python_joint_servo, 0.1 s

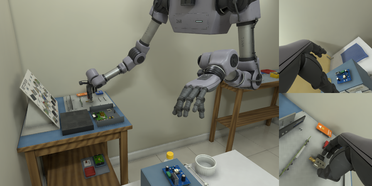R joints 9 25 51 -13 -70 106, 354 -619 39, -2 -2 -100, -29 -96 2, 37, tips 15 21 124, 23 73 126, 5 73 125, -11 40 66, -27 38 59. L joints -15 10 132 0 -60 0, 438 315 294, 35 14 -93, -94 10 -34, 96, tips 15 12 123, 26 -105 124, 5 -106 125, -16 -106 122, -40 -102 103. Torso joints 639. Base. Camera 915 654 566, -59 -73 -34, -78 62 1
right.servo_j([0.159, 0.439, 0.897, -0.233, -1.230, 1.850])
right.gripper.move(0.037)
right.move_thumb(0.015, 0.021, 0.124)
right.move_index(0.023, 0.073, 0.126)
right.move_middle(0.005, 0.073, 0.125)
right.move_ring(-0.011, 0.040, 0.066)
right.move_little(-0.027, 0.038, 0.059)
left.servo_j([-0.262, 0.172, 2.304, -0.001, -1.045, -0.002])
left.gripper.move(0.096)
left.move_thumb(0.015, 0.012, 0.123)
left.move_index(0.026, -0.105, 0.124)
left.move_middle(0.005, -0.106, 0.125)
left.move_ring(-0.016, -0.106, 0.122)
left.move_little(-0.040, -0.102, 0.103)
torso.move(0.639)
base.move(0.000, 0.000, 0.000)

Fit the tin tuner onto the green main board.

right.servo_j([0.202, 0.420, 0.783, -0.269, -1.154, 1.872])
right.gripper.move(0.029)
right.move_thumb(0.015, 0.027, 0.124)
right.move_index(0.022, 0.067, 0.126)
right.move_middle(0.005, 0.068, 0.125)
right.move_ring(-0.012, 0.040, 0.065)
left.servo_j([-0.262, 0.173, 2.305, 0.000, -1.045, -0.001])
